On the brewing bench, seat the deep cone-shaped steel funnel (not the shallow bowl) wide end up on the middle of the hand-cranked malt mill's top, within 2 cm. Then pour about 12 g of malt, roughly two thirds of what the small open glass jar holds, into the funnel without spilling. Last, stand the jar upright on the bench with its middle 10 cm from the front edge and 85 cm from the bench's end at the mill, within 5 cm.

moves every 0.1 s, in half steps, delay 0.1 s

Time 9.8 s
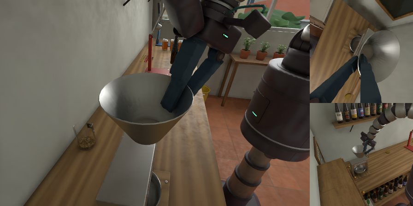C534 R507553316465592482420461455007e578445341

R486534488
R496526498
R500512500
hold
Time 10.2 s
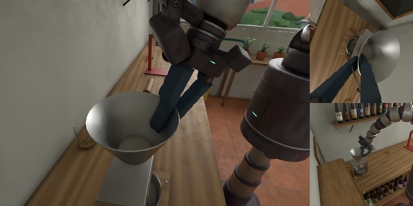C534 R504562314463591480420458457007e574449341

R502494502
hold
hold
hold
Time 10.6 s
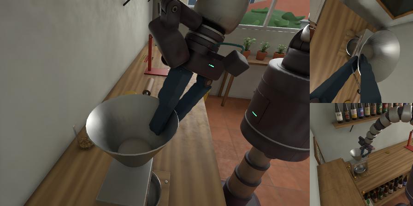C534 R504562313463591480420458457007e574449341

R504492504
R504492506
hold
hold
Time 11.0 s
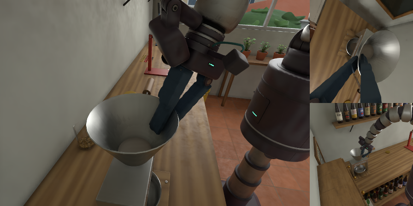C534 R504562314463591480420458457007e574449341

hold
R502496502
R502500504498500502500
R500504504
R500504504498500502500
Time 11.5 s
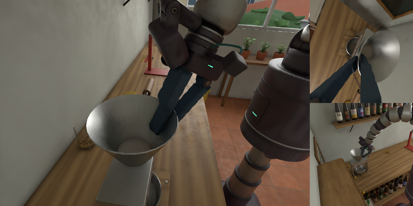C534 R504563314463591480420458457007e573449342

R500502502
R502502502496500502500
R502502504
R502502504
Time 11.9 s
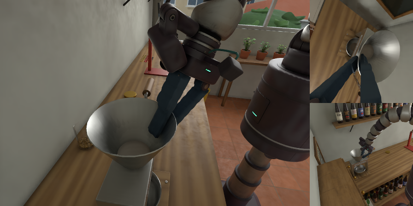C534 R503565315463590478420457458007e571450343

R502502502
R502502500
R504502502
R502494502
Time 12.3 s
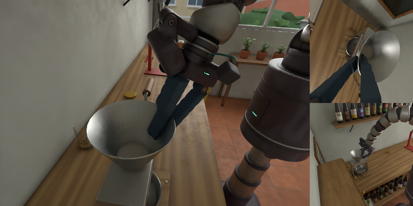C534 R503566314461590479421456458007e571451343

R504494502
hold
hold
hold
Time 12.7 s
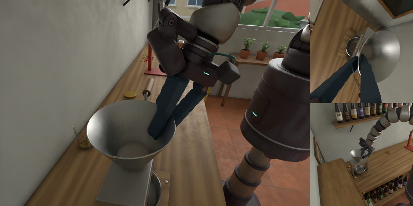C534 R503566314462590479420457458007e571451343

hold
R502494502500500502523
R504496502500500500500
R504498502
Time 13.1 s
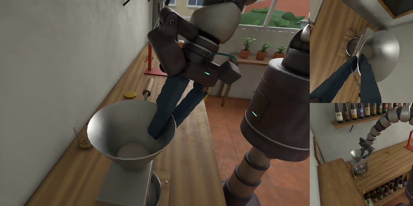C534 R503566314462590479420457458028e571451343

hold
hold
hold
R504480504500500500509
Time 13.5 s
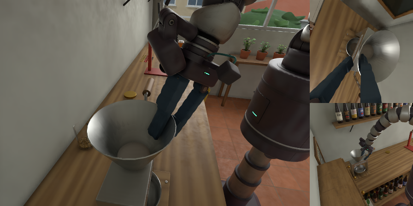C534 R503566314463590479420457458030e571451343

R508458506500500500517
R516432510
R520418516502500500505
R512418524506494508500
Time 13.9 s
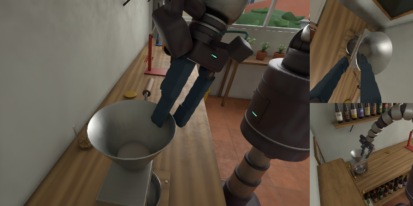C534 R506554316462590479420457458052e578443345

R498426530510490516503
R489440534516486522500
R481450534518484526503
R481460534520482526500
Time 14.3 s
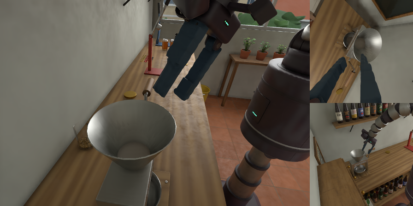C534 R504540323450585483433450445058e588436347

R479466536520482526503
R481470538520484524500
R479472540522482524504
R481480542522482524500
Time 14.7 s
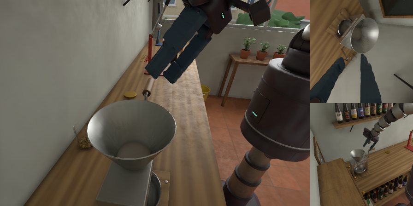C534 R499534331438577487451449429065e592434350

R479486546522482524503
R479492546522480524500
R477496546522480522503
R479504548522480522500
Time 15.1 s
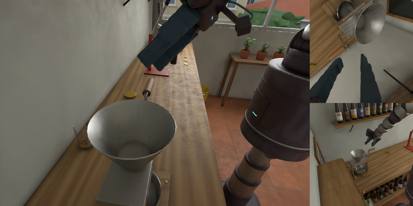C534 R494533340428568488472455415071e591436357

R477506548522478522503
R477512548520478522500
R477518548518478520504
R475522548518476520500e451534571
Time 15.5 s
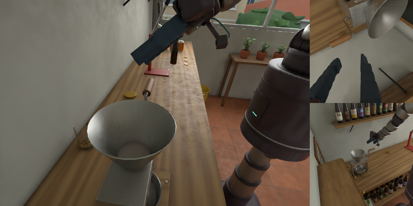C534 R488536351421559484494466406078e583441368

R473526548516474520504e447540581
R475532548514474520500
R475538548512472518504
R471544546510472518500
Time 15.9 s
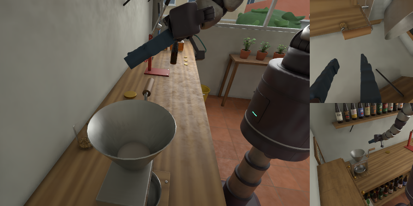C534 R481544361418550474518479404086e571451387

R469546549508470518505
R469556547508468516500
R467564547508468514505
R463570539506470514500
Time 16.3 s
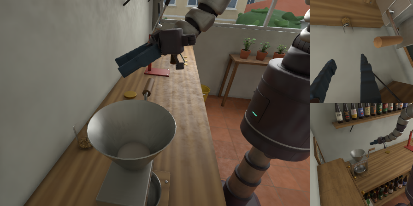C534 R473556371421543457543489410096e557467406

R461578535506470510503
R460582523508472506500
R458588515508474504500
R456590499510480498500
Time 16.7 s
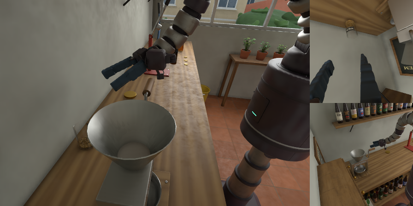C534 R463575376432543440564495423099e543489419

R454586485514488494500
R453576465518498490500
R455568451520506488500
R461554443520510486500
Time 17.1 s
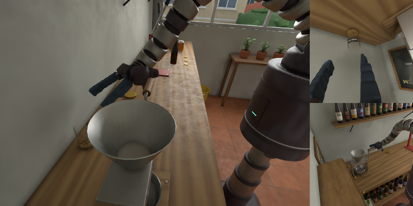C534 R453594369441555440570497428099e533502414

R467536447520512488500
R477524460516512492500
R484514472510510494500
R490504484506506498500
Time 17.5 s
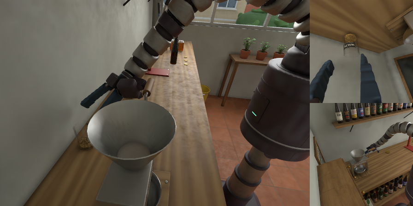C534 R448601360443565449566498425099e530503402

hold
hold
hold
hold
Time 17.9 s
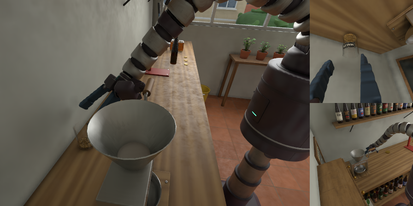C534 R447601359443566451565500424099e530503400

hold
R502498498
R502498496
hold
hold
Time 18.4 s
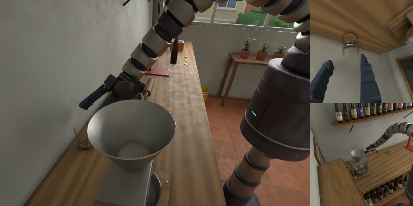C534 R447601359442566451565500424099e530503399

hold
R498512496500504500500
R492526490498506502495
R488542484496510506500
R484552482494514508495
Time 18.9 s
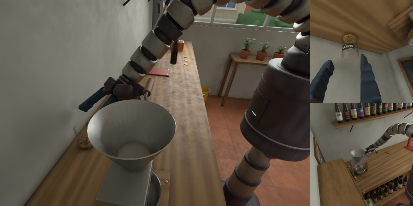C534 R445606357440565452562500422094e529510398

R480552482494514508500e494570480
R480552482496514508496
R476542488498516508500
R478536492498516506500
